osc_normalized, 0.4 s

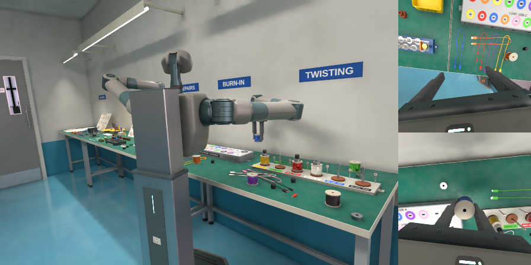R 649 -211 144, 1 0 -100, -48 -88 -1, 53. L 430 448 283, 0 0 -100, 0 -100 0, 128. Base. Camera -865 -707 456, 83 53 -16, 53 -84 -6

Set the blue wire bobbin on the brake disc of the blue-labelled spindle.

[-0.299, -0.509, 0.005, 0.005, 0.003, -0.026, 0.33, 0.000, -0.002, 0.001, 0.000, 0.000, 0.000, -1.00, 0.000, 0.000, 0.000]
